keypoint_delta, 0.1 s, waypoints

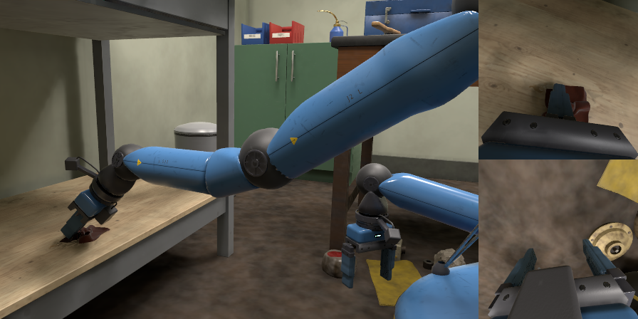R 292 433 851, 0 100 0, 93 0 36, 94. L -368 324 844, -68 72 17, 24 0 97, 0. Camera 590, 0 19 98, 100 -1 0

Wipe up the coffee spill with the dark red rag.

R500500500 L512501530502503499503503499
